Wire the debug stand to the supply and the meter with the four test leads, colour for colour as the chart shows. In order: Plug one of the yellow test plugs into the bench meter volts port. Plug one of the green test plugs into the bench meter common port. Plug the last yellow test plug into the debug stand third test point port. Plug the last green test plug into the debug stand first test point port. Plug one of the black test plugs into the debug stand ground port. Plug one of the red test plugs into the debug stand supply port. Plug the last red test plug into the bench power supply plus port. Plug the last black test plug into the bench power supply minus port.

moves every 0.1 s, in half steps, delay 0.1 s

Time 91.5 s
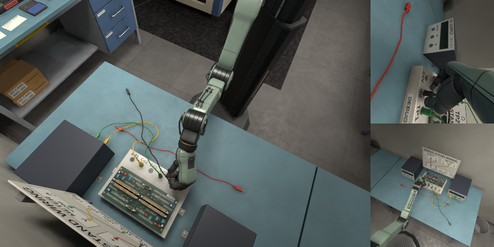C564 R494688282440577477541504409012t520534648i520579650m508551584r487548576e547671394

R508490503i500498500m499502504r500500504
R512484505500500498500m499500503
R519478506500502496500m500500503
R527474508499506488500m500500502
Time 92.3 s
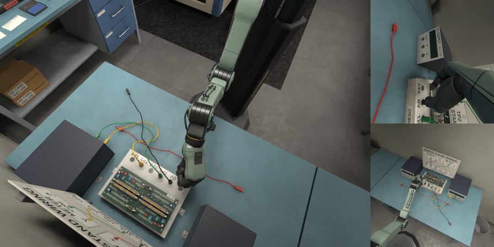C564 R506681285456588480531494405010t520536648i521577650m508552589r487548580e548671393

R540496501495516466500
R542496500497516464500
R540498499497516466500
R540500499497514466500
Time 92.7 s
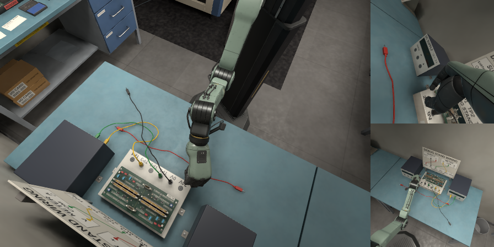C564 R516681285478596481516485402010t520536648i521577650m508552590r487548580e549671393

R540502501495514466500
R540504501495516466500
R540506501497516466500
R540504499497516466500
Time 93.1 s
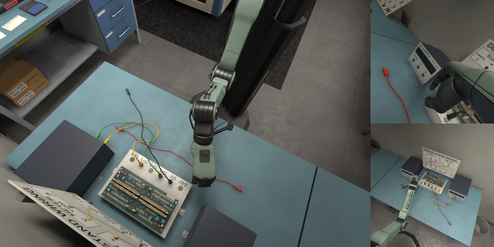C564 R526682285501598480499480402010t520536648i521577650m508552590r487548580e550673396

R538506499495516466500
R538508501495514466500
R540510501495514466500
R540510501495516466500
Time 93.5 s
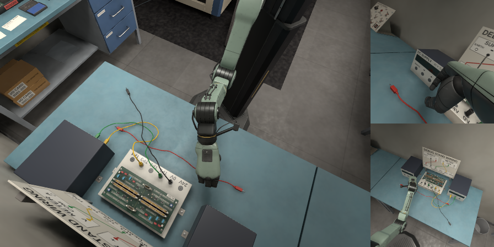C564 R536683284523594475483479404010t520536648i521577650m508552590r487548580e552675399

R540514501497516464500
R538516499497516466500
R536520499495516466500
R536522499495516466500
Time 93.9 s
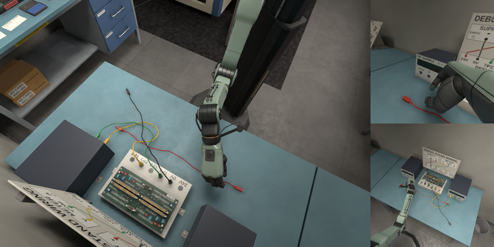C564 R546686284544584469466484408010t520536648i521577650m508552590r487548580e555678405

R534528499495514466500
R530530498495514466500
R524530498495516468500
R516528499498512476500
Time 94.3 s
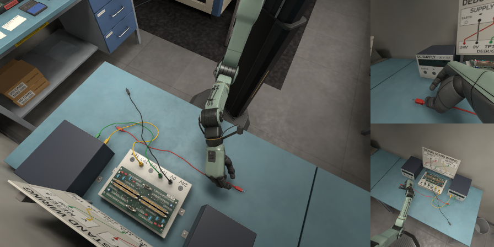C564 R552691283558572462454491412010t520536648i521577650m508552590r487548580e558680410

R510522497499508484500
R506516498499504492500
R504510500
R502502500498500500500
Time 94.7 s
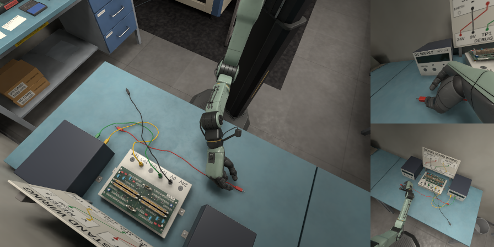C564 R555695282563565458448495415010t520536648i521577650m508552590r487548580e559682413

hold
hold
R506506496500498500500
R513514489500494500500
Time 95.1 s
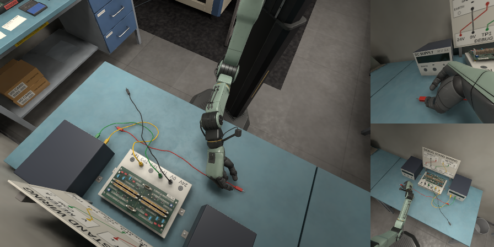C564 R555696282563565458449494414010t520536648i521577650m508552590r487548580e559682413

R519524484502490500500
R521530484502490500500
R517530489500494500500
R511526493
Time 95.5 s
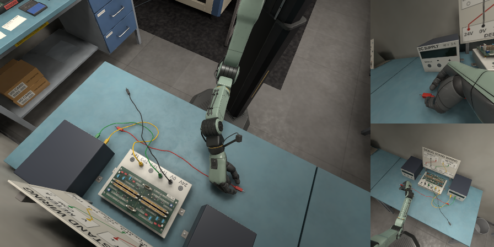C564 R560702279566565463455495411010t520536648i521577650m508552590r487548580e559681410

R508518497
R506518498500498500500t497499501
Rt496500501i500497500
Rt496502501i501496500
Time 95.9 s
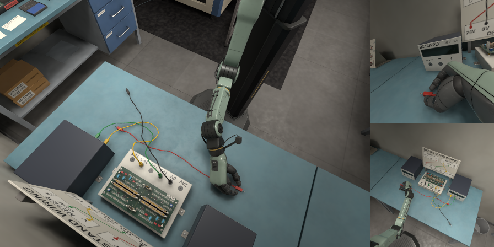C564 R560703279567564463455494411008t524537648i521576650m508552590r487548580e559680409

Rt495503500i500496500
Rt495504500i500495500
Rt495505500i500495500
Ri501495500
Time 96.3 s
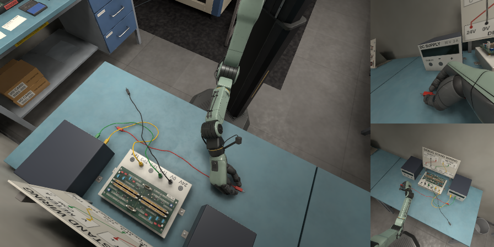C564 R560703278567564462455494411003t524540649i521572651m508553590r487548580e559680409

Rt495506500i501494500
Rt495502499i500498499
Rt495506498i500494498m500500499r500500499
Rt496511496i502489496m500499496r500500496
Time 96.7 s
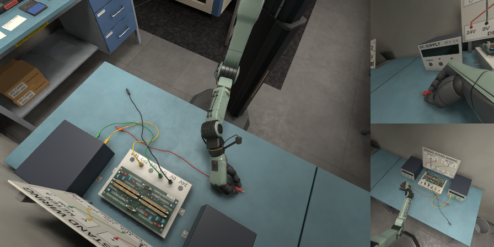C564 R560703278567564462455494411001t525542649i522570651m508553590r487548579e559680409

Rt496514495i502486495
Rm500500496r500500496
R504512502m500500496r500500497
R502508502m500500496r500500497
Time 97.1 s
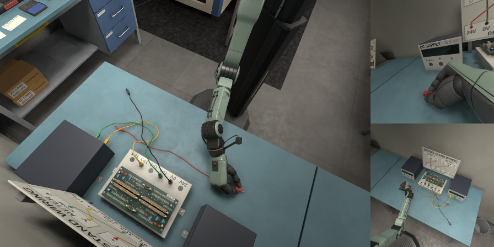C564 R560703278567564462455494411000t524543649i522569650m508552585r487548575e559680409

R502500502m500500496r500501497
R502486502
R502474502t498512496m500500496r500501497
R500464500t500508498i502490497r500501497
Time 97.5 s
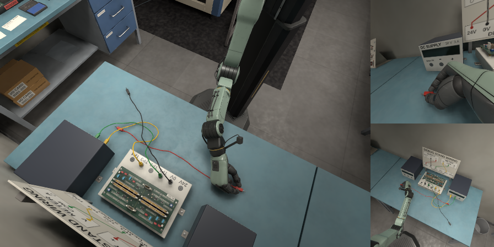C564 R561700278567565463455495411000t522543648i521569650m508552580r487550571e559680409

R500466500t500505499i501493498m500501497
R500478500r500501499
R500490500m500501500
R500496500t501507498i501494498r500500501
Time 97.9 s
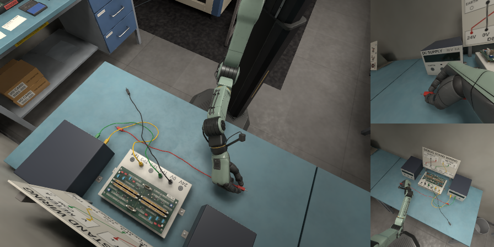C564 R561695278566565463455495411000t522542649i521569650m508553577r487551569e559680408

hold
hold
hold
R510498501
